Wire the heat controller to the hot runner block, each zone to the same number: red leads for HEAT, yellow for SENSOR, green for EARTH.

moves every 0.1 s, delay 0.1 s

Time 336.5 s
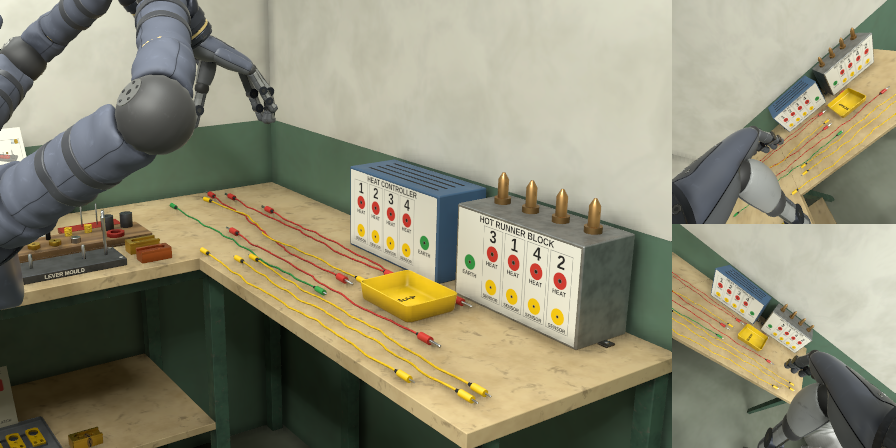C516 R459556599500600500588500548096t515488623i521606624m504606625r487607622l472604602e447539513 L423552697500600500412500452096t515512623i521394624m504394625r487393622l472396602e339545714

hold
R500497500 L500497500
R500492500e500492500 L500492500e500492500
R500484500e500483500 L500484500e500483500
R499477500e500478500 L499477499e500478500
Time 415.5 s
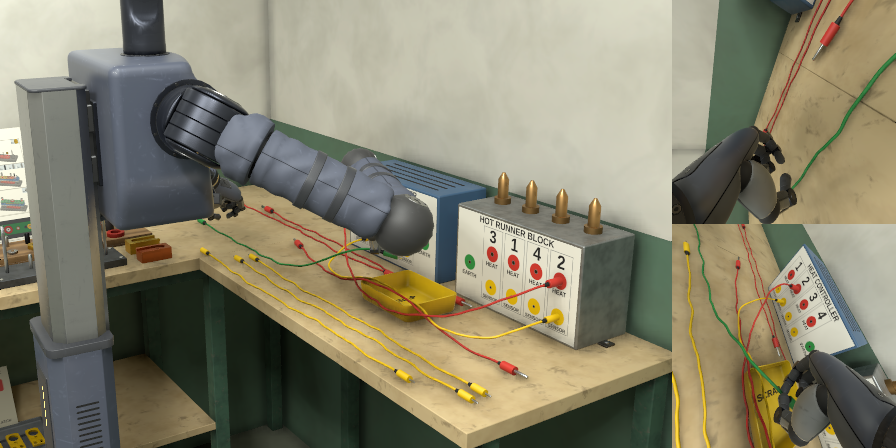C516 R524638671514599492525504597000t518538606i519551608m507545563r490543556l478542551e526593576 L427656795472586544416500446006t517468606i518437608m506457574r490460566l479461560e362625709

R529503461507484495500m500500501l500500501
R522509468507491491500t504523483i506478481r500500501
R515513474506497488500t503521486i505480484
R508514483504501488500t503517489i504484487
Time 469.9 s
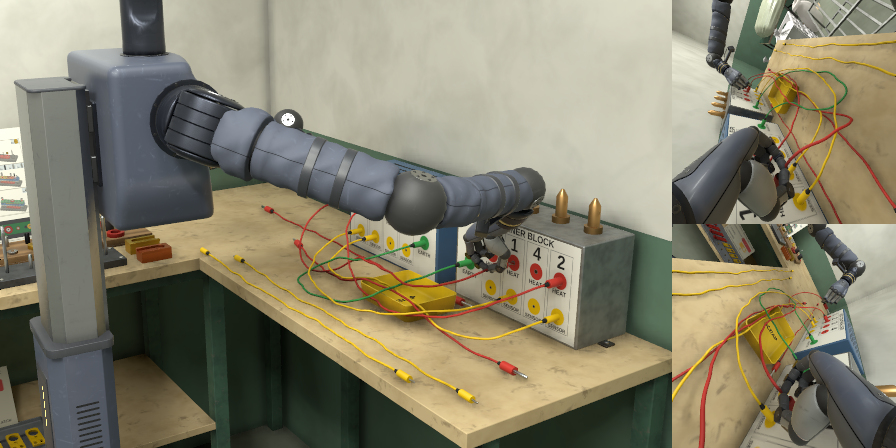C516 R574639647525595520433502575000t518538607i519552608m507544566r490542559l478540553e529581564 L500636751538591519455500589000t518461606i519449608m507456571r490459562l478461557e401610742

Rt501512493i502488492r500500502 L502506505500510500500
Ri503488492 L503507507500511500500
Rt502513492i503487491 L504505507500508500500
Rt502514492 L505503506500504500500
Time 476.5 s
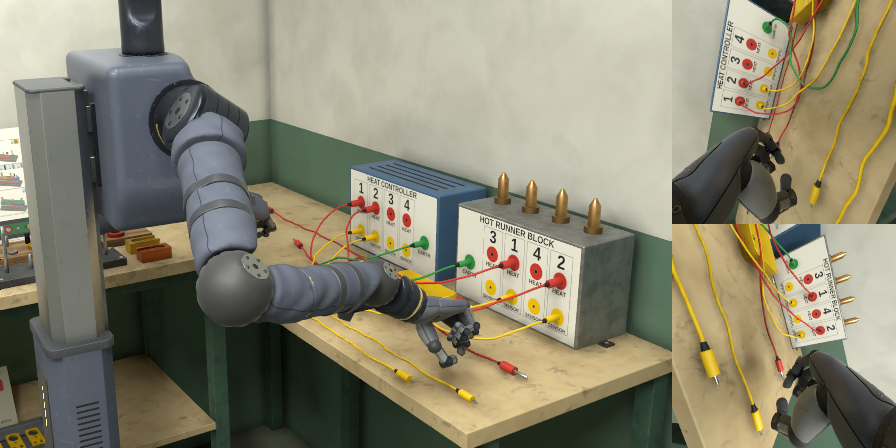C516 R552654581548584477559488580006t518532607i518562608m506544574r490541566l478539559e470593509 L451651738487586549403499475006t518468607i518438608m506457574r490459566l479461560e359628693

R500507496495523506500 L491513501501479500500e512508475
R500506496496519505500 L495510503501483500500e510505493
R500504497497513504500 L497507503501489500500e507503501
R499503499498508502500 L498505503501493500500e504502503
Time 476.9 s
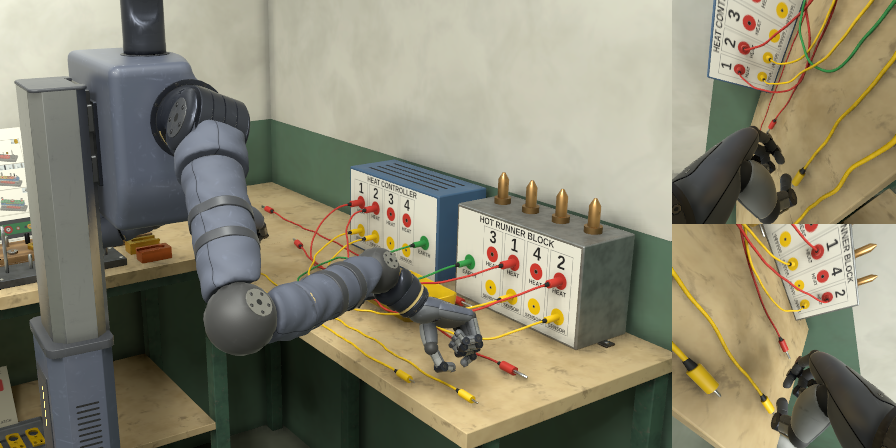C516 R551656578531586459581499558006t518532607i518562608m506544574r490541566l478539559e469607518 L446656738474586544414500448006t518468607i518438608m506457574r490459566l479461560e364631682

hold
hold
R500500499
hold
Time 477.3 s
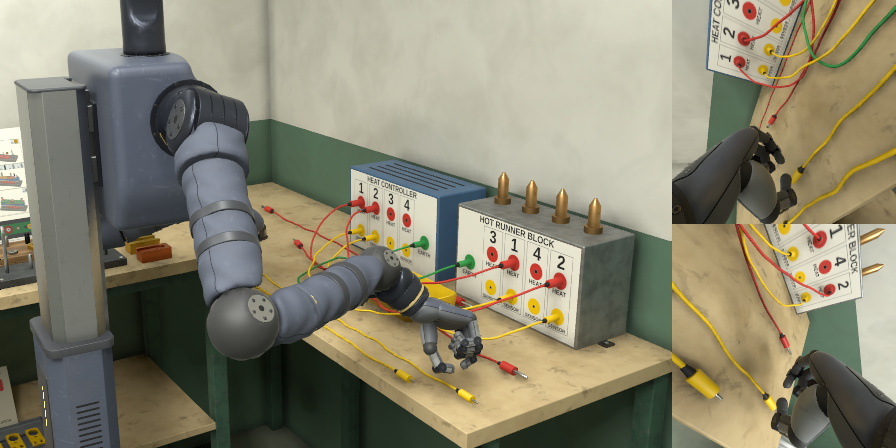C516 R551657578528586456584500554006t518532607i518562608m506544574r490541566l478539559e470610521 L446657739472586543417500445006t518468607i518438608m506457574r490459566l479461560e364632682

hold
hold
R499499500
R498499499
hold
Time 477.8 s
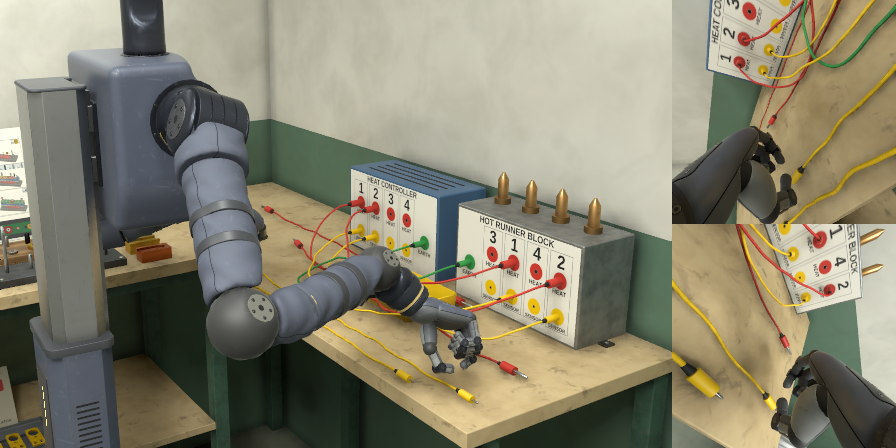C516 R551657578528586456584500554006t518532607i518562608m506544574r490541566l478539559e470610521 L446657739472586543417500445006t518468607i518438608m506457574r490459566l479461560e364632682

hold
hold
R500503500500501500500 L501503500
R500507500 L501507500500499500500
R500512500500502500500 L501512500
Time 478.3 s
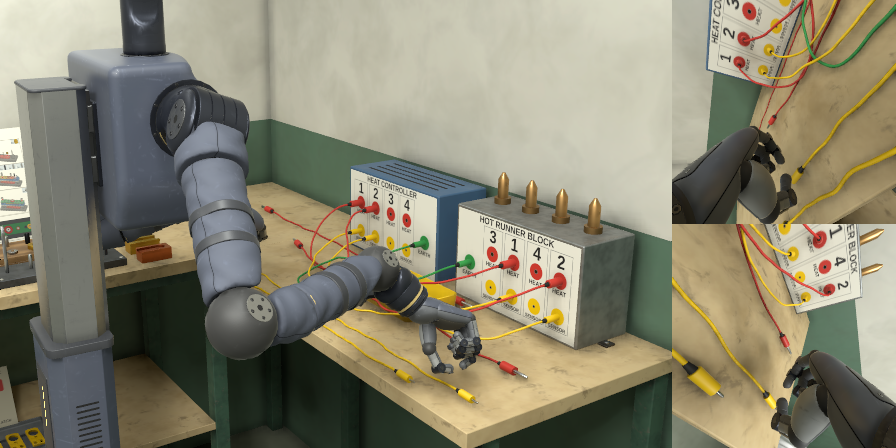C516 R550657578528586456584500554006t518532607i518562608m506544574r490541566l478539559e469610521 L446658739472586543417500445006t518468607i518438608m506457574r490459566l479461560e364632682

R500516500500502500500 L501515500500499500500
R500516500500502500500 L501516500500498500500
R499514499 L500514500
R499510499500501500500 L500510500
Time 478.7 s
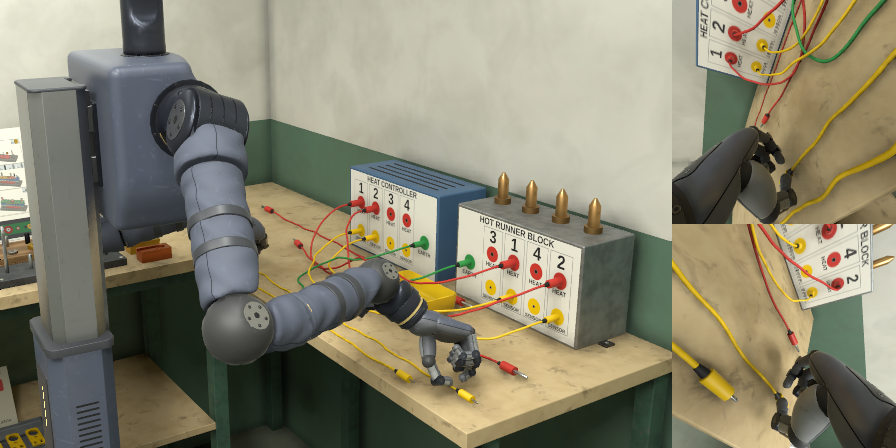C516 R550663578526586455586500551006t518532607i518562608m506544574r490541566l478539559e468613523 L446663739471586543418500443006t518468607i518438608m506457574r490459566l479461560e365632680

R499506500 L500506500
R500502500
hold
L500500500
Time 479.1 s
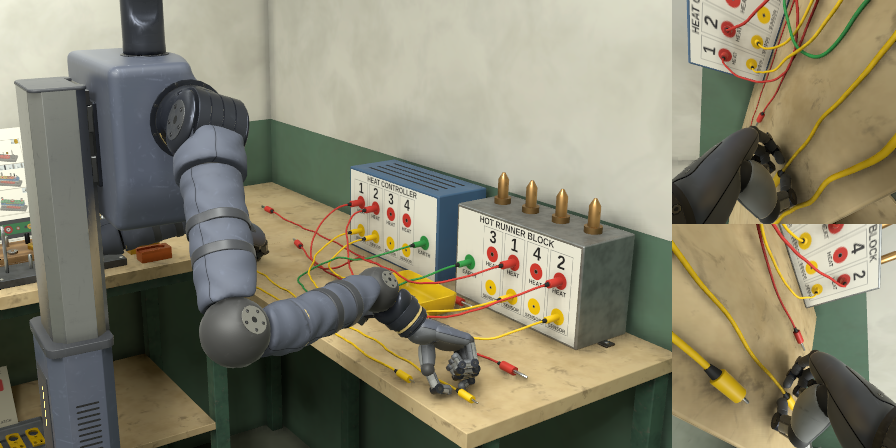C516 R550666577526586455586500551006t518532607i518562608m506544574r490541566l478539559e467615524 L447666739471586543418500443006t518468607i518438608m506457574r490459566l479461560e365632680

hold
Rt500504500i500496500 Lt500496500i501504500
Rt500505500i500495500 Li501505500
Ri501495500 Lt500496500i501505500
Ri501495500 Li500505500
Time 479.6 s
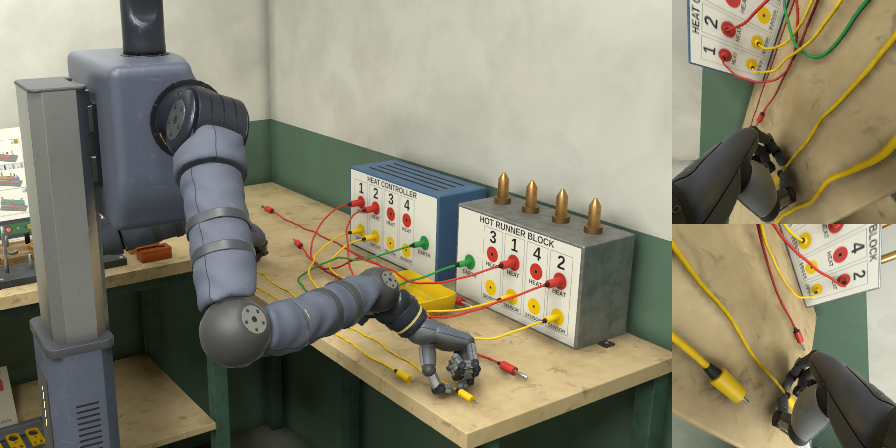C516 R550666577526586455586500551000t518536607i518558608m506544574r490541566l478539559e467614524 L447666739471586543418500443000t518465607i519442608m506457574r490459566l479461560e365632680

Ri501495500 Lt500498500i500505500
Rt500501500i500495500 Li500505500
Rt500502500i500499500 Lt500498500i501505500
Rt501509494i502490494m500500499r500500499l500500499 Lt500497500i500500499
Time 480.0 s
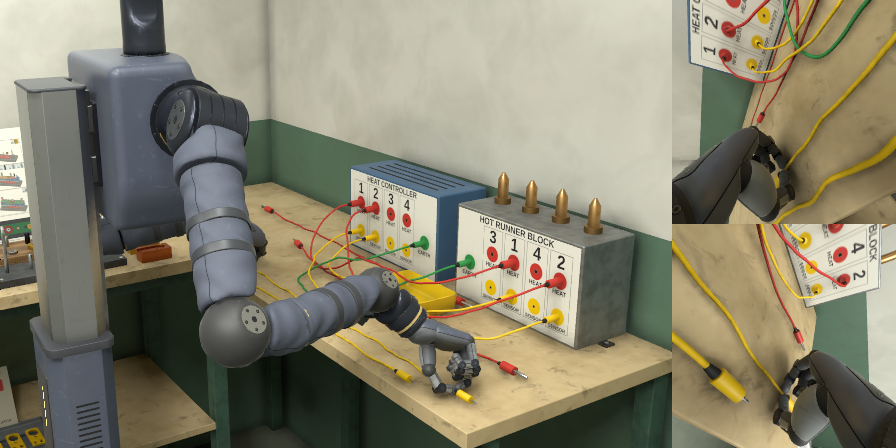C516 R550666577526586455586500551000t518536607i519554609m506544574r490541566l478539559e467614524 L447666739471586543418500443000t518464607i519446608m507457574r490459566l479461560e365632680

Rt503520486i505480485m500500497r500500497l501500497 Lt500493496i501507496m500500499l500500499
Rt505528477i507474476 Lt502481487i504518487m500500497r500500497l500500498
Rt504526480i506476479m500500497r500500497l501501497 Lt504473478i506526478l501500497
Rt503522485i505479484m500500497r500500497l501501498 Lt503478484i505521483m500500497r500500497
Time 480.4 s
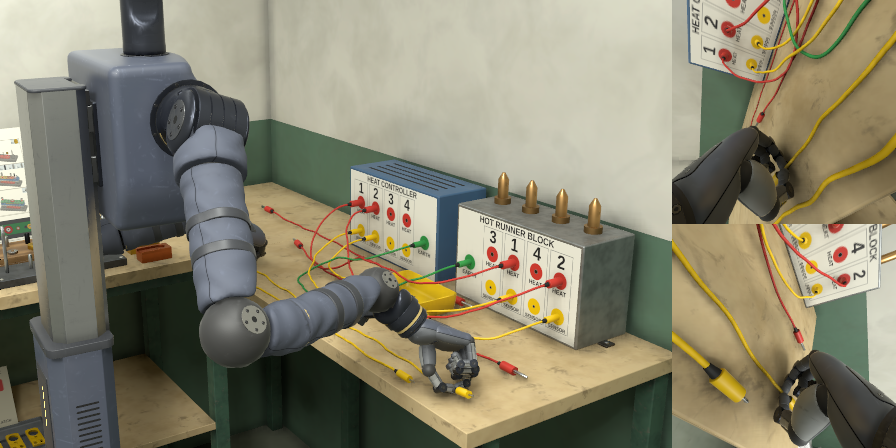C516 R550666577526586455586500551000t518539606i519552608m506544571r490540563l479540556e467614524 L447666739471586543418500443000t518460606i519449607m507457572r490459564l479461558e365632680

Rt502518489i504482488m500500497l500500498 Lt502481488i504517487m500500497r500500497l501499497
Rt502515491i503485490m500500497r500500497l500500498 Lt502485491i503514490m500500497r500500497
Rt501514492i503486491m500500497l500500498 Lt501488493i502512492m500500497r500500497l500500498
Rt501515491i503485490m500500497r499500497l500501498 Lt501491495i502509494m500500497r500500497l500500498
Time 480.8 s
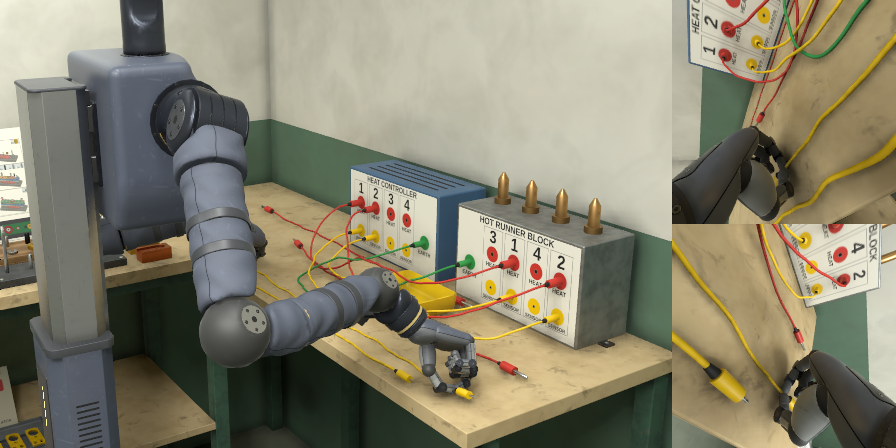C516 R550666577526586455586500551000t518538606i519552608m506544568r491540560l479540554e467614524 L446666739471586543418500443000t518460606i519449608m507456569r490460561l479460555e365632680

Rt502516490i503485489m500500497r499501498l500501498 Lt500494497i501506496m500500497r500499498
Rm500500497r500501498 Lt500496498i501504497m500500499r499499500l500499500
R500498501m500501498l500501499 L500498500m500500502r499499502l500500501
R501494503500498500500r500501499l500501499 L502494500500502501500i501505497l500500502
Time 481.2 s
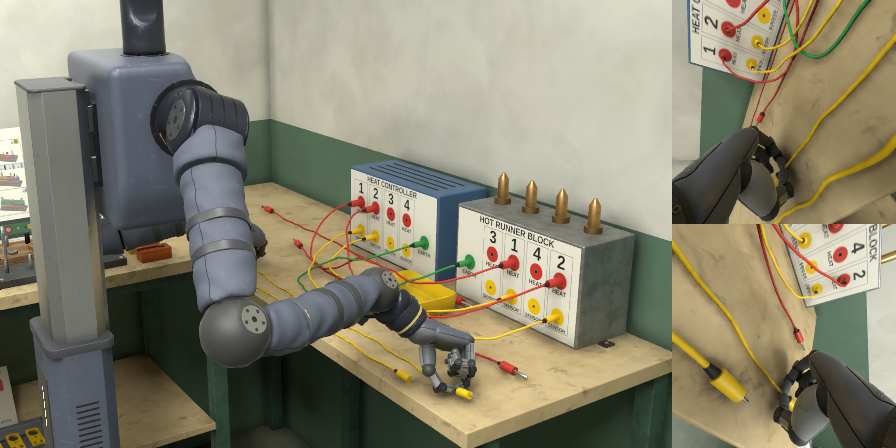C516 R550666577526586455586500551000t518538607i519552608m507544563r490541557l478541552e467614524 L446666739471586543418500443000t518461606i520448608m507456567r490459560l479459554e365632680

R501489506500496500500m500501499 L506489499499504501500m500500503r500500502
R502481514500493500500r499501499 L512481498499508500500
R503475522500489501500r500501499 L519474497499512500500l501501501
R504469530500483501500 L526469496499517500500r500500501
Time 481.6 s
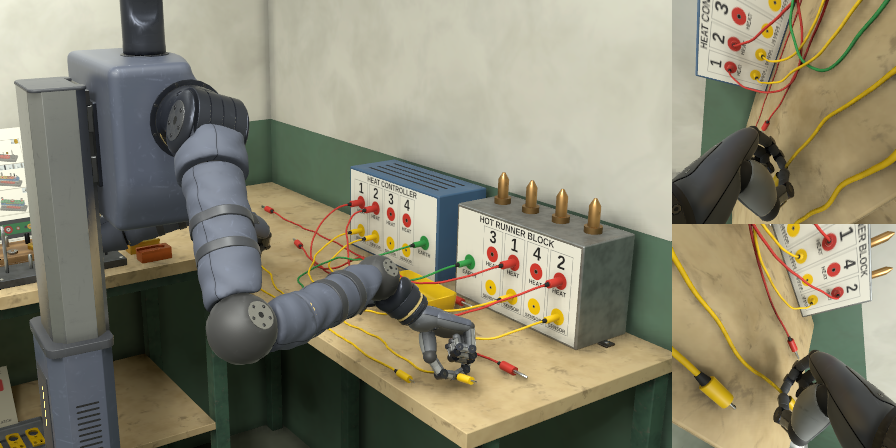C516 R551660582529586457582500557000t518538607i519552608m507545563r490542556l478542551e469613523 L450660738474586544413499450000t518461606i519448608m507456569r490459561l478460555e366633683

R505466536501479502500 L532465495499521500500
R506463540501477502500t502518489i504483488 L536463494498523500500
R506462542501476502500 L537462494498524500500
R506463543501476502500t503521486i505481485 L538462494498524500500
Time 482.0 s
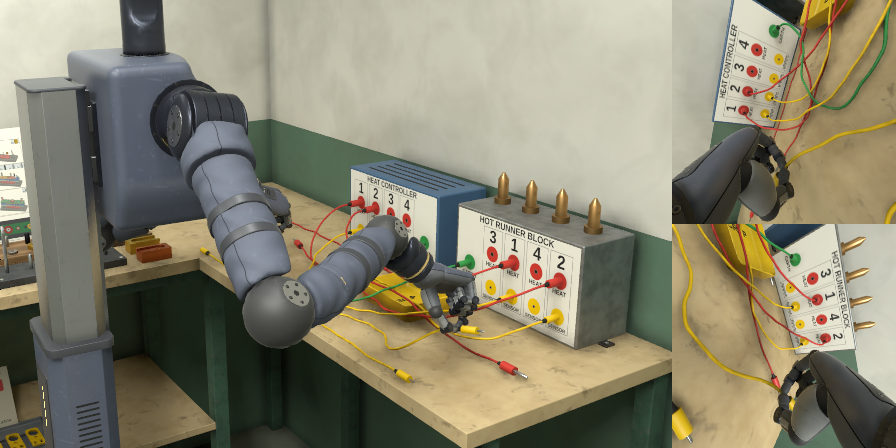C516 R553645598539586469560502580000t518538607i519552608m507545562r490543556l478542551e482607522 L465645736489587549402499480000t518461606i519448608m507456569r490459562l479461556e373633697

R507465543501475502500t503522484i505480483 L538464494498525500500m500500501
R507470544501474502500t503523484i505479483m500500501 L539471494498526500500
R508477545501474502500i505479482r499500501 L541480494498526500500r500500501l500500501
R508486547501474502500m500500502l500499501 L542490493497526500500
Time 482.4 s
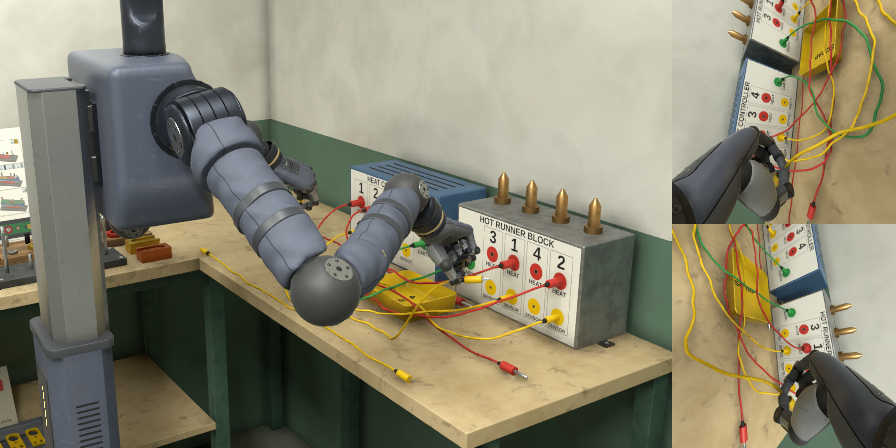C516 R556631618546588485526503596000t518538607i519552608m507545563r490543556l478542551e497601528 L483631733507588548402498518000t518461606i519448608m507457570r490459562l479461556e388631715

R508493548501473502500t503520486i505481485r500500502 L543497492497526500500
R508499547502473502500t502518488i504483487m500499502l501499502 L545501492497526500500
R508504544502474502500t501515491i503486490m500499502r500499502 L544504492498526500500m500500501
R507510537501478501500m500499502l501500502 L541509493498524500500e531491506
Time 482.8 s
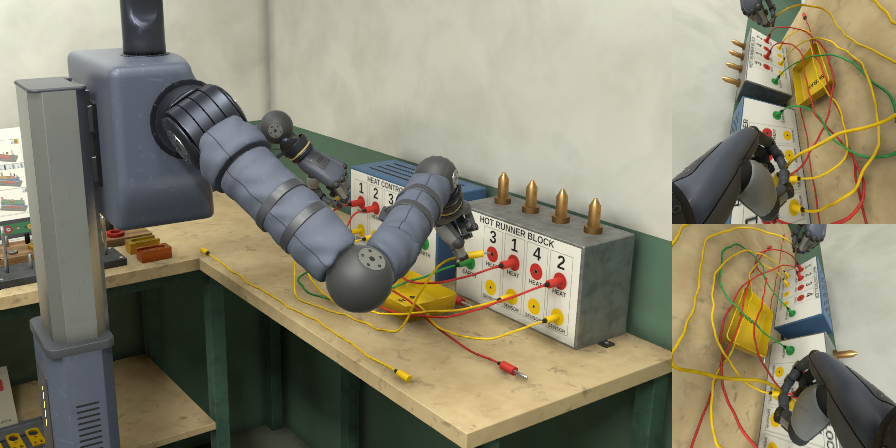C516 R559629639545589504487502599000t518538607i519552608m507544565r490542558l478541553e509603542 L502629730523589539416498554000t518461606i519448608m507457570r490459563l479461557e403625725

R506515530501483501500t502515490i504485489m500500502 L536514493498521499500
R504522522501487501500t502516490r500500501 L528521494498516499500
R502528515501491500500i504484488 L520527496498512500500
R502531512500493500500t502517489 L512533498499508500500
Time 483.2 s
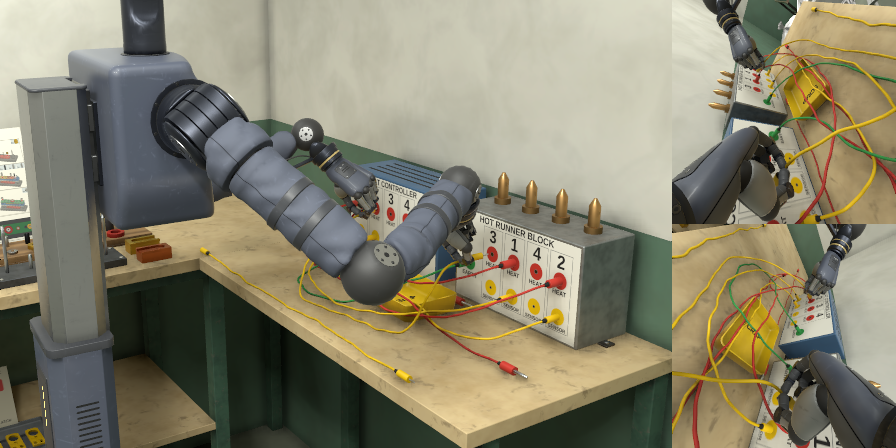C516 R562637651541590515464501593000t518538607i519552609m507544567r490542560l479541554e514605555 L517637727533590529434499576000t518461606i519448608m507457571r490459563l479461557e414622727

R502531511500493500500i504483487r500500499 L505534500500505499500
R502528510500494500500t502516490i504484489m500500498r500501498l500500499 L499532502
R501526509500495500500m500500497r500501497l500500498 L496527505
R501520507500496500500 L495520505500500500500
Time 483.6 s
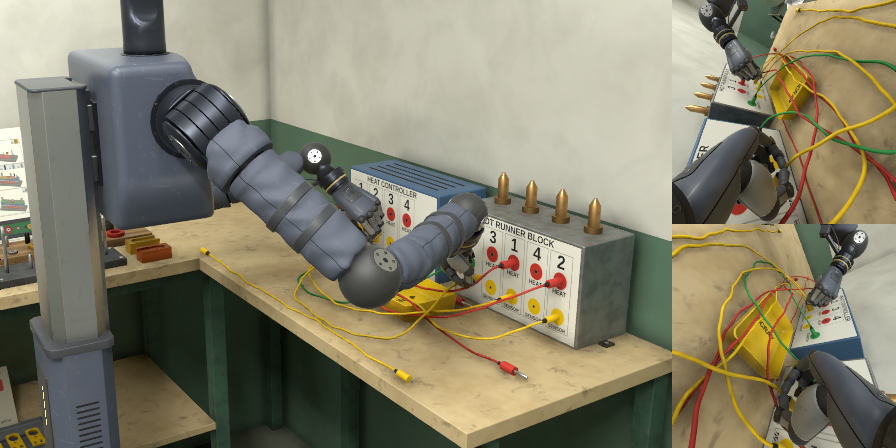C516 R562650656539590519455501589000t518538607i519552609m507544566r490542559l478541553e513609561 L519650727535590526440500580000t518461606i519448608m507457571r490459563l479461557e415623725

R500514505501497500500m500501498r500501498l500501498 L495513504m500500499
R500508502 L497507502r500500499l500500499
Rm500501499
L500500500
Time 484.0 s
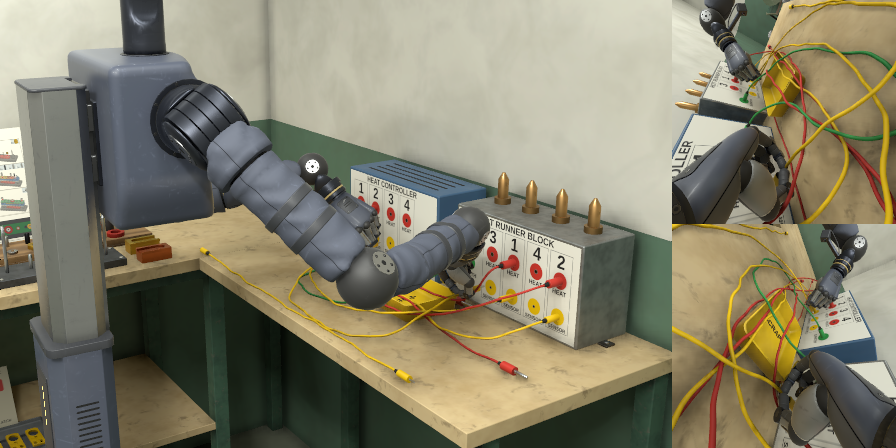C516 R563655658539590521452500588000t518538607i519552609m507545563r490543556l478542551e512611564 L517655729535590526440500580000t518461606i519448608m507457570r490459563l478461557e412624724

hold
hold
R502501501498498502500 L501500501499504500500
R505501503497495504500 L503501502499508500500
R508501505496493506500 L505501505499511501500
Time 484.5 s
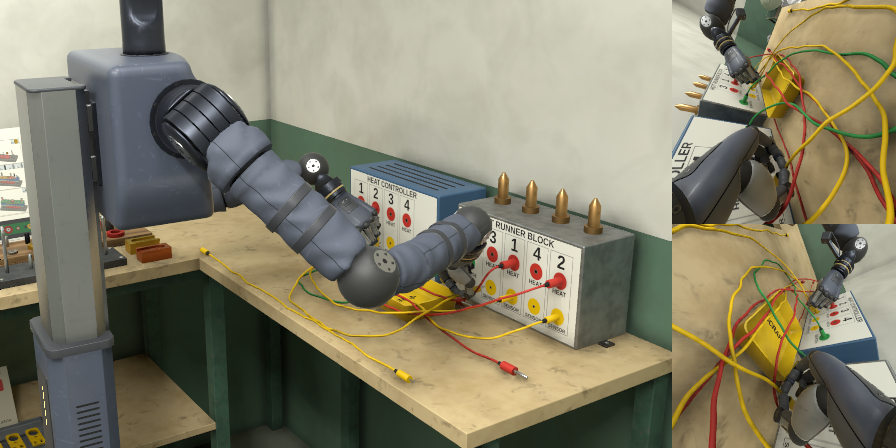C516 R563655658536591521450500586000t518538607i519552609m507545563r490543556l478542551e513610565 L517655729536590524443500582000t518461606i519448608m507457570r490459562l478461556e413624724

R509502506496492507500 L507501506499512501500
R509501506497494505500 L508501505500509500500
R507500505498497503500 L507500504500504500500
R506500504 L506499504
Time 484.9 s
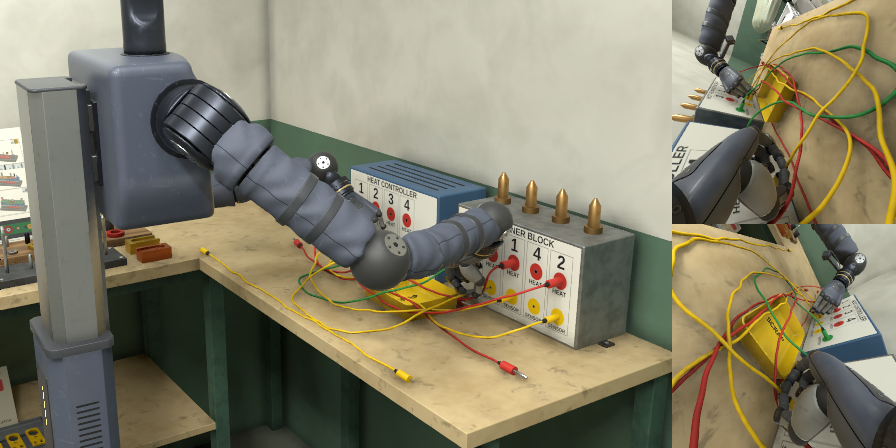C516 R566656660527594519442500581000t518538607i519552609m507545563r490543556l478542551e517607575 L520656731538591519455500589000t518461606i519448608m507457570r490459562l478461556e418621727

R506500504 L506500504
R505500503 L505500503500501500500
R505500503t502519487i504482486 L504500503
Rt503522484i505480483 L503500502
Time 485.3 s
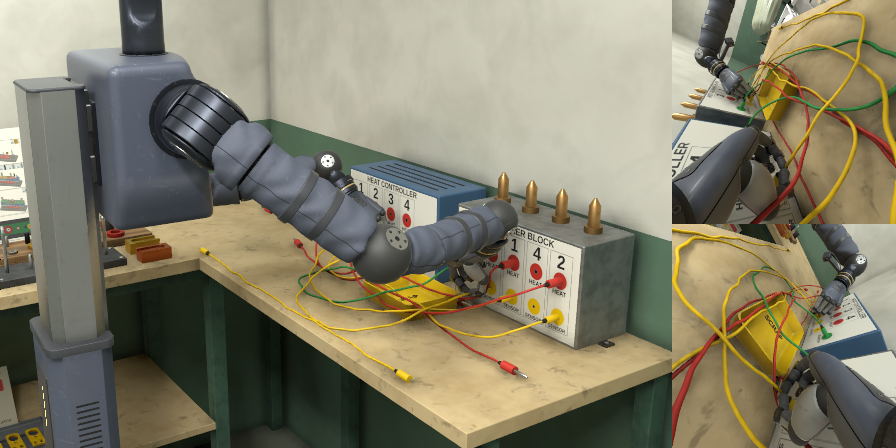C516 R568656661526595519441500581000t518538607i519552609m507545563r490543556l478542551e519606578 L522656732538591518456500590000t518461606i519448608m507457570r490459562l478461556e421619727

Rt504525481i506477480
Rt504527479i506475477
Lr500500501l501500501
Rt504524482i506477480 Lm499500501
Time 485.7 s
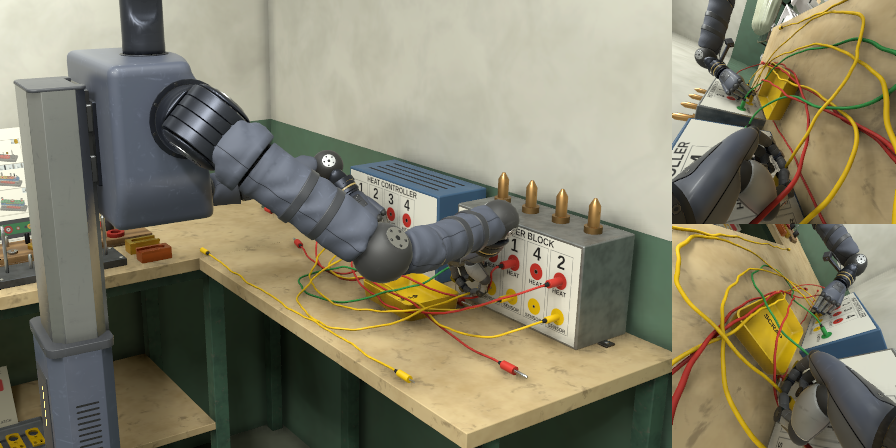C516 R568656662526595519441500581000t518539607i519552608m507545563r490543556l478542551e519605579 L523656732538591518456500590000t518461606i519448608m507457570r490459562l478461556e421619727

Rt503522484i505479483m500499501r500499501l501499501
Rt502520487i504481486m500499502
Rt502517489i504484488r500499502l501499502
Rt501514491i503486490m500500502
